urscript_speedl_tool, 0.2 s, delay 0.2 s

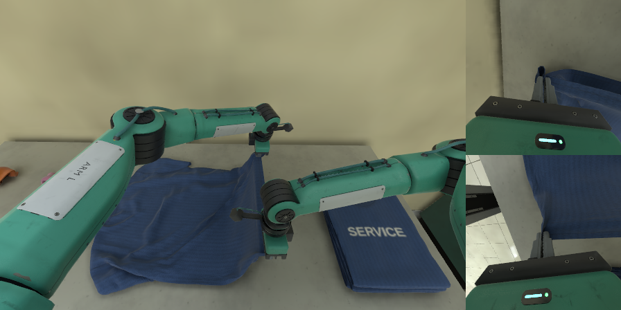R 99 586 198, 0 98 -18, 0 18 98, 2. L 104 586 578, 1 97 23, 0 23 -97, 4. Base. Head 0 46. Camera 1531, 0 72 69, 100 0 0

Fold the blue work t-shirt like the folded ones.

speedl(in_tool([-0.025, 0.001, 0.003, 0.00, 0.02, 0.00]), a=5) # right
rq_move(251) # right
speedl(in_tool([0.025, 0.000, 0.004, 0.00, -0.02, 0.01]), a=5) # left
rq_move(248) # left
set_base([-0.002, -0.202, -0.02])
set_head([0.00, 0.00])
